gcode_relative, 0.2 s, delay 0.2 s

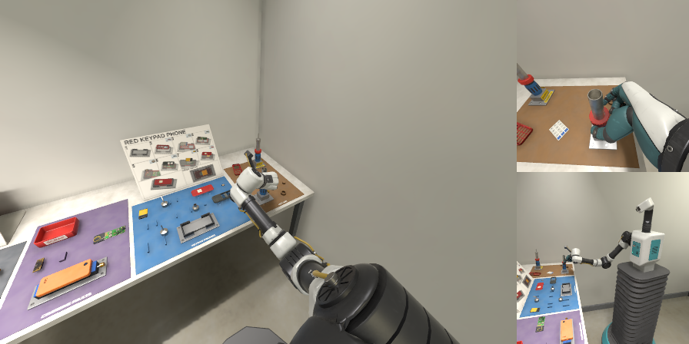R 509 -536 113, 57 -30 -77, -45 -89 1, 32, tips 15 14 124, 15 79 125, 7 44 74, -10 40 66, -21 39 59. Base. Head -43 35. Camera 75 -65 638, 57 -56 -59, -69 -73 3

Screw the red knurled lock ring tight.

G91 G1 X0.6 Y-0.7 Z-0.1 A0.2 B0.4 C18.7 S31.4
